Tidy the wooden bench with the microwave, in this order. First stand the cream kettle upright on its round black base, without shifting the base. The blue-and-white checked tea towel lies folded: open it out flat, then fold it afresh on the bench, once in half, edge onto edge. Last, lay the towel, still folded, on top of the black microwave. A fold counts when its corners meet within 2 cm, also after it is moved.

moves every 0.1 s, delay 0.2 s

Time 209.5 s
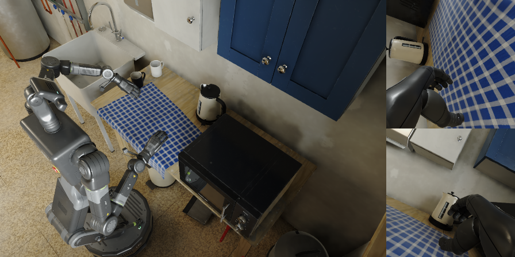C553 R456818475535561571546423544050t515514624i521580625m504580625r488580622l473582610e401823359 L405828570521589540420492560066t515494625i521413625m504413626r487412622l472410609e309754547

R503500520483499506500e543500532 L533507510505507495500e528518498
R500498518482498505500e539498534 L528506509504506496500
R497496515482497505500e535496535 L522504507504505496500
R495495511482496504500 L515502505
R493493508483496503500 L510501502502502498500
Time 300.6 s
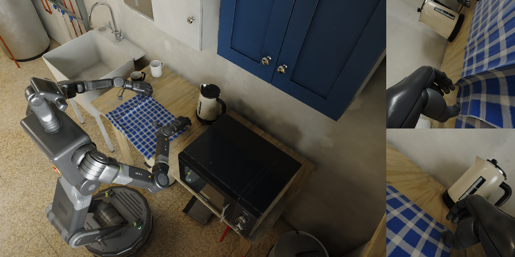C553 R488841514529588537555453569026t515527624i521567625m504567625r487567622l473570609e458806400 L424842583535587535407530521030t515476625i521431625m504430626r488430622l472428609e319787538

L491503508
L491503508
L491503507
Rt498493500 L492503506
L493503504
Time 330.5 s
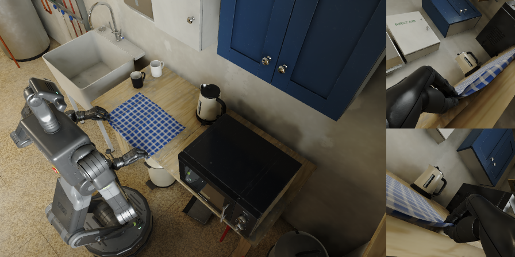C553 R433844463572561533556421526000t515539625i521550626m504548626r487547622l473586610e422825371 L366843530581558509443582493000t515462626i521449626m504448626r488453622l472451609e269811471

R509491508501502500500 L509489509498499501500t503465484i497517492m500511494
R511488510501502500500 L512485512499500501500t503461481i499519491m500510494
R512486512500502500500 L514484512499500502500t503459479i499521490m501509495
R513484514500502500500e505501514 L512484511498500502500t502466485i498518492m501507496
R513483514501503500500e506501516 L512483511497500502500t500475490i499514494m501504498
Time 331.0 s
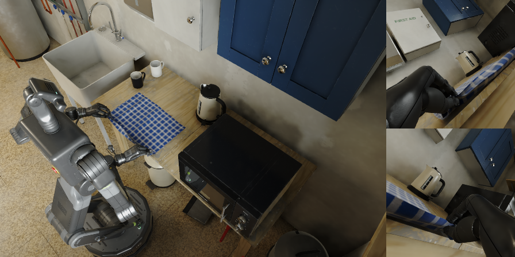C553 R436840467573561531556421524000t515539625i521550626m504548626r487547622l473586610e422825374 L369839534580559508441580491000t517463626i521449626m503452625r488453622l472451609e268809476

R513481514501503500500 L512483512497500503500t500477491i499513495
R513482514501503500500 L513482512498500503500
R515481515500503499500 L513481512498500503500i498513495m501504498
R515480515500503500500 L514480512497500502500
R516478515500503500500 L515478512497500502500
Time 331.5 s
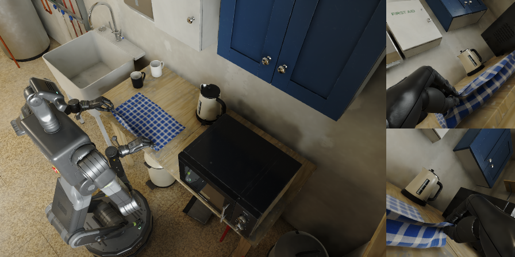C553 R443831474574560528557420520000t515539625i521550626m504548626r487547622l473586610e424826382 L375831540577563505438577488000t518462626i523449626m503452625r488453622l472451609e266805487

R517476515500503500500 L517476513498500502500e500481533
R519472515499503501500 L518472514498500502500e501478536
R520469515499503501500 L519470515498501502500
R521468515498503501500e510495526 L521467515498501502500
R522465516498503502500e511493529 L523464515
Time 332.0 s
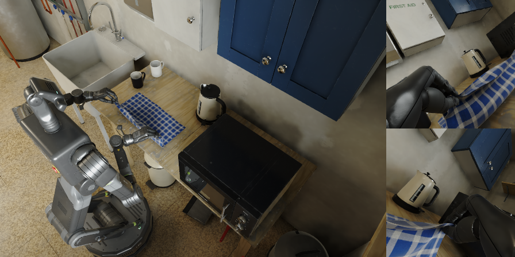C553 R451818482575561523559421518000t515539625i521550626m504548626r487547622l473586610e426826392 L383818547575566502435574484000t517462626i522449626m504452625r488453622l472451609e266797502

R523463516498503502500e511491531 L523463515499501501500
R523463516498503502500e510490532 L523463515498501501500
R523463515498503502500e510488533 L523463516498501501500t500475491i498514495
R523463515498504502500e510486534 L523462515499501501500
R522462514498503501500 L522461515499501501500t501471488i497516493m501506497
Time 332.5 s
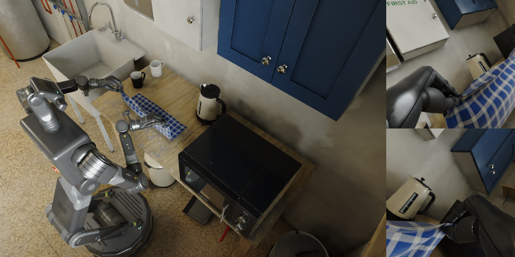C553 R463799491575565516562424517000t515539625i521550626m504548626r487547622l473586610e432821410 L395799555573568498432572483000t517462626i523449626m504452625r488453622l472451609e273780524

R522462512498503501500 L521460513499501501500t501469486i495518492m501507496
R522461509498502502500 L522459509499501501500t501470487i496518492
R521460504499502502500 L521458504499500501500t502474489i501517493m501505497
R520460499499501502500e516479521 L521458499499500501500t501476491i499516494m501505498
R520459495498500502500 L520457495499500501500t500479492i497515494m501504498
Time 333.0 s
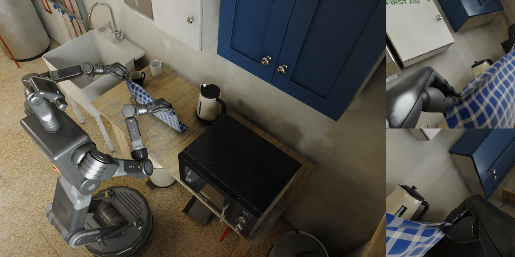C553 R473782497573567510565426517000t515539625i521550626m504548626r487547622l473586610e436814423 L405782561571570495431570483000t517460626i522447626m504452625r488453622l472451609e280771534

R520457491 L520456491499499501500
R519457488498499501500 L519455488499499501500
R518457486498499502500 L518455485499499501500
R517459486e518475512 L517457485498499501500e518482510
R515462487499499501500 L516461487
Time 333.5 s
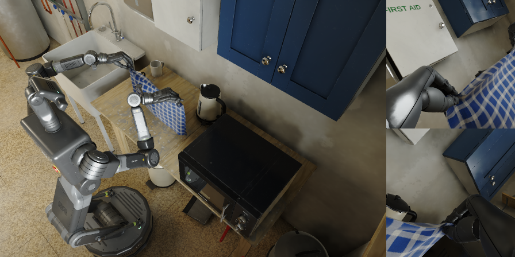C553 R483761494571570508568429520000t515540625i521550626m504548626r487547622l473586610e444803432 L415761558570571494429568481000t517461626i522447626m504452625r488453622l472451609e289760541

R514467488499499501500 L514467489499499501500
R511473490499499501500 L511473490
R508479492 L508479492
R506485494 L505484494500500500500
R504491495500500501500 L503490496
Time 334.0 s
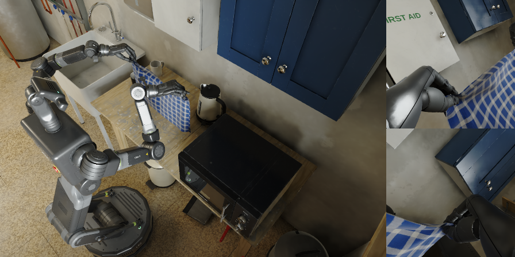C553 R490745489569572508569431523000t515540625i521550626m504548626r487547622l473586610e452792437 L422745553569572494428566479000t517461626i522447626m504452625r488453622l472451609e298753545

hold
hold
L500499498
hold
hold
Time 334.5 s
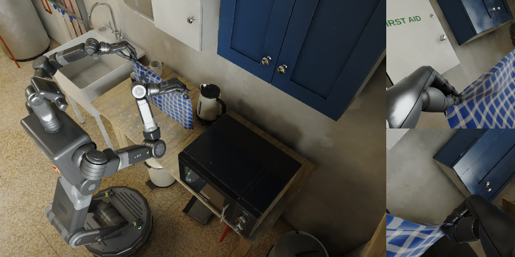C553 R491742487568573508570432523000t515540625i521550626m504548626r487547622l473586610e453789438 L423742552569573494428566479000t517461626i522447626m504452625r488453622l472451609e300751546

hold
R499499497 L499499497
R499498497 L499498496
R499498497
hold
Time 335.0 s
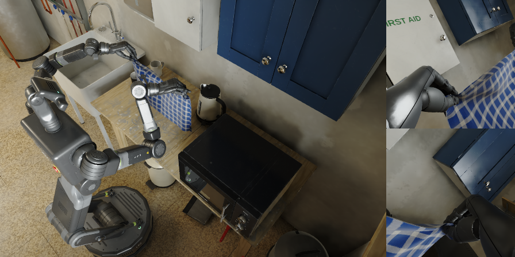C553 R491742487568573508570432523000t515540625i521550626m504548626r487547622l473586610e453789438 L423742552569573494428566479000t517461626i522447626m504452625r488453622l472451609e300752546

hold
hold
hold
hold
hold
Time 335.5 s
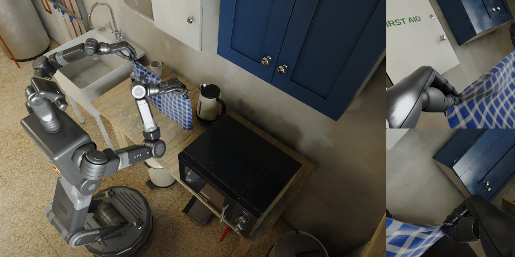C553 R491741487568573508570432523000t515540625i521550626m504548626r487547622l473586610e453789438 L423742552569573494428566479000t517461626i522447626m504452625r488453622l472451609e300751545

hold
hold
hold
hold
hold
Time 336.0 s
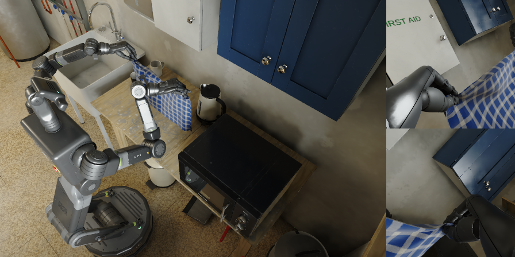C553 R491741487568573508570432523000t515540625i521550626m504548626r487547622l473586610e453789438 L423742552569573494428566479000t517461626i522447626m504452625r488453622l472451609e300751545

hold
hold
hold
R501495496500499499500 L500495497
R502490494 L501490495
R503483491501498499500 L502482492
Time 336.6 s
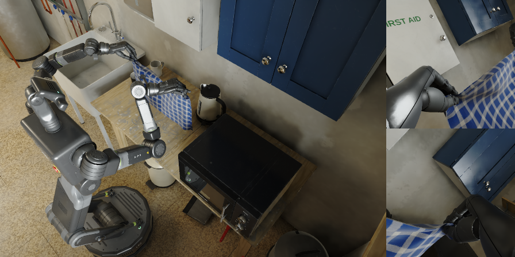C553 R491741487568573508570432523000t515540625i521550626m504548626r487547622l473586610e453789438 L423742552569573494428566479000t517461626i522447626m504452625r488453622l472451609e300751545

R503477490502497499500 L504476490499500501500
R504471487503496499500 L505469487
R506464484503495498500e512479502 L506463485e515482503
R507457481503494498500e516472501 L506456483e518478503
R508451478504493497500 L508450480e522475502
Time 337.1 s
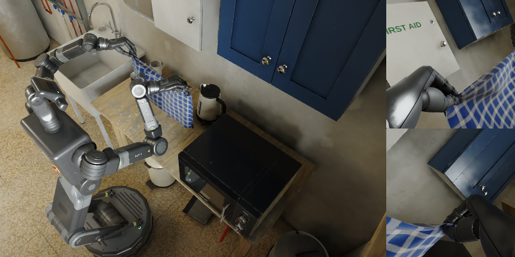C553 R493731483569571513567430525000t515540625i521550626m504548626r487547622l473586610e456784439 L424731548568573493427565478000t517461626i522447626m504452625r488453622l472451609e304748546

R509449475504493497500 L510448476e526473501
R511451473504493498500 L511450474499500500500e528471499
R513456469503494498500 L513455470
R516462464503495498500e518471486 L516461466
R519469459502497499500e519475481 L519468461
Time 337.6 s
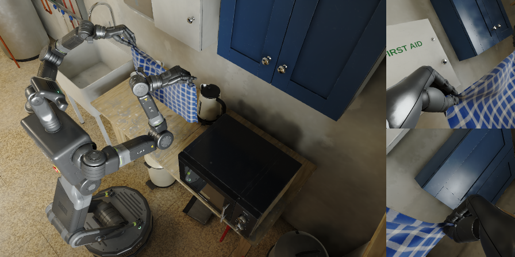C553 R497707472569567526561426528000t515539625i521550626m504548626r487547622l473586610e464768439 L429707537568573492427565478000t517461626i522447626m504452625r488453622l472451609e315735547

R521475455501498500500 L522475456
R524482451500498500500 L525482451501500500500
R526487447499499500500 L527487448
R528492444499500501500e519491464 L528492445e536476484
R528494442499501501500 L529494443500499500500e537475480
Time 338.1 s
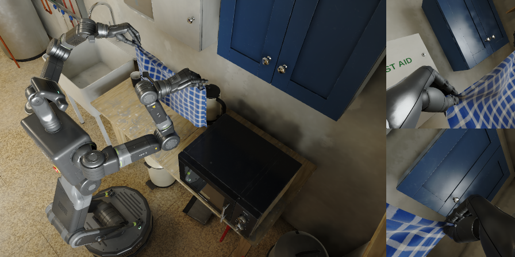C553 R508694451568566530559425530000t515539625i521550626m504548626r487547622l473586610e472756431 L440694516567573493427565478000t517461626i522447626m504452625r488453622l472451609e331722543

R528495441499501501500 L530495443e539476477
R528495442498501501500 L529496443501499499500e540479474
R527495443498501501500 L528497444e540480470
R524496445498501501500 L526497446e537482468
R521496446 L523497447e535483466
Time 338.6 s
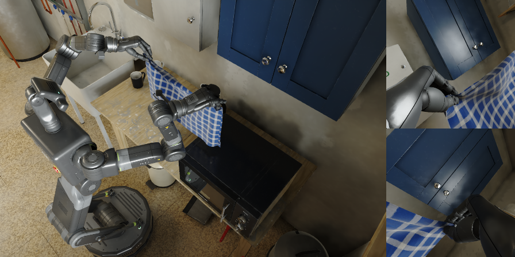C553 R523692422567569528561427531000t515539625i521550626m504548626r487547622l473586610e480751413 L456691487568573494427565478000t517461626i522447626m504452625r488453622l472451609e350710533

R517497446500501500500 L519497448e532484464
R513498447501502499500 L516498450500499500500
R509498448 L513499452
R506499449501502498500 L509499453e513477462
R502500450502502498500 L506500454e501468460
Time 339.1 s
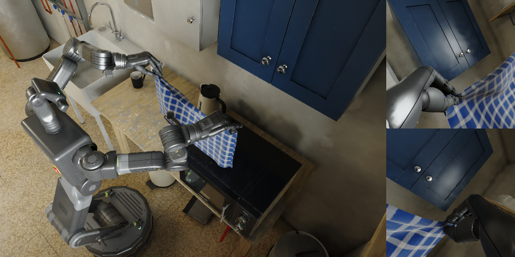C553 R534691391567569526562428530000t515539625i521550626m504548626r487547622l473586610e484746394 L469691458567574495427565477000t517461626i522447626m504452625r488453622l472451609e369700512

R498501452503502497500 L502500457t500476491i498516494e496467459
R495501454503502497500 L500501459499500500500t500478492i498515494e496473459
R495501459502502497500 L500501464e501482463
R495501463502502497500 L500501467e507492469
R496503469502501498500 L500503473
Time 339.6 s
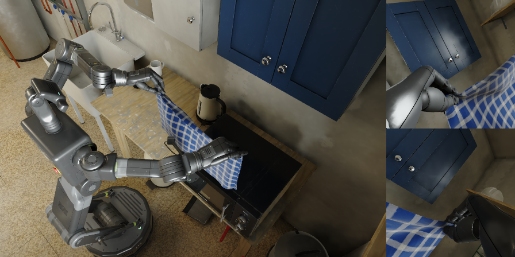C553 R535692367571565527560424525000t515539625i521550626m504548626r487547622l473586610e483745382 L471692436567574495427565476000t518460626i524447626m504451625r488453622l472451609e369687493

R497506475502501498500 L500506478
R498509482 L500509483
R498512487500501499500 L499512488
R498516492500502500500 L498517493
R498520497 L498521497500500501500
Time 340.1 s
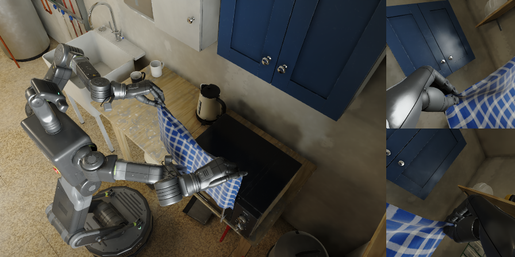C553 R534695355573562528558421522000t515539625i521550626m504548626r487547622l473586610e483746377 L472695425567574494427565476000t518460626i524447627m504451625r488453622l472451609e372686486

R499524500499501501500 L499525499
R499528501498501501500 L499528500e506505498
R499529500499502501500 L499530500
R499529500499502501500 L499529500500499500500e511511501
R499526500 L498527500e516517504
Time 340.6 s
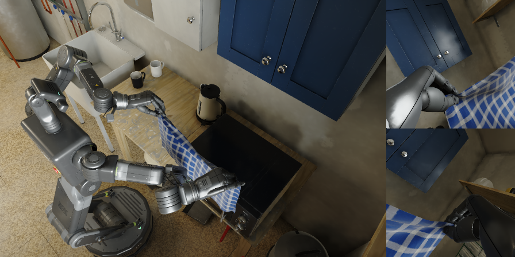C553 R534709353574563525559422521000t515539625i521550626m504548626r487547622l473586610e483757381 L472709423567574494427564476000t518460626i524447627m504451625r488453622l472451609e374689486

R499523500499501501500 L498523500e514515503
R499518500 L499519500e512513501
R498514500 L499515500501500500500e510511500
R498510500 L498511500e508509499
R498506500500501500500 L498507500
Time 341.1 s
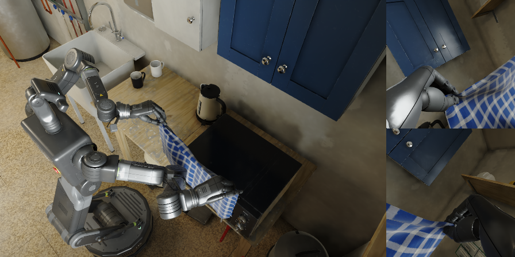C553 R534720352574564523560423521000t515539625i521550626m504548626r487547622l473586610e482763384 L472720423567574495427564476000t518460626i524447627m504451625r488453622l472451609e379694488

R499502501
hold
hold
hold
hold
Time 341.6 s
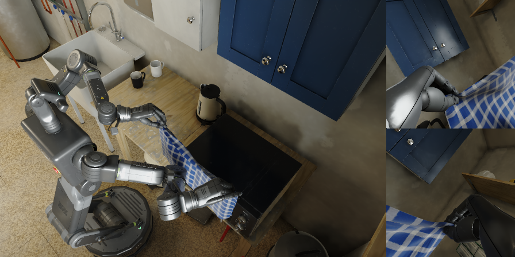C553 R533723352574564523560423520000t515539625i521550626m504548626r487547622l473586610e482766386 L471723423567574496427564476000t518460626i524447627m504451625r488453622l472451609e381697489

R498498502 L498499502
R497498503 L498498504
hold
hold
L498500501
R499499501
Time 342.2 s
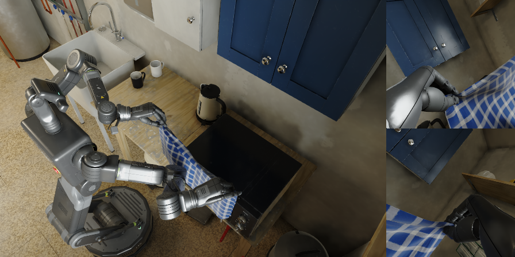C553 R533723353574564522560423520000t515539625i521550626m504548626r487547622l473586610e482766386 L471722424567574496427564476000t518460626i524447627m504451625r488453622l472451609e381697489

hold
hold
hold
hold
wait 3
R499496501499500500500 L499498501e499497495
